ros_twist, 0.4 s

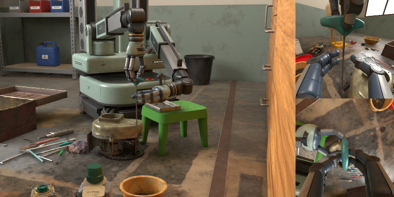R 680 -266 359, 0 -1 -100, 40 -92 1, 10, tips 0 -14 145, 12 14 146, -12 14 146. L 676 -259 276, 3 -99 -11, -100 -3 0, 26, tips 0 22 146, 12 -21 147, -12 -21 147. Camera 1989 -900 585, -87 45 -21, 46 89 0

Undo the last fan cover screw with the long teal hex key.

right_twist: {linear: {x: -0.032, y: 0.045, z: -0.021}, angular: {x: 0.00, y: 0.00, z: -1.96}}
right_gripper: {position: 0.000}
right_thumb: {thumb_x: 0.000, thumb_y: 0.000, thumb_z: 0.000}
right_index: {index_x: 0.000, index_y: 0.000, index_z: 0.000}
right_middle: {middle_x: 0.000, middle_y: 0.000, middle_z: 0.000}
left_twist: {linear: {x: -0.027, y: 0.042, z: 0.000}, angular: {x: 0.00, y: 0.00, z: -0.16}}
left_gripper: {position: 0.026}
left_thumb: {thumb_x: 0.000, thumb_y: 0.000, thumb_z: 0.000}
left_index: {index_x: 0.000, index_y: 0.000, index_z: 0.000}
left_middle: {middle_x: 0.000, middle_y: 0.000, middle_z: 0.000}
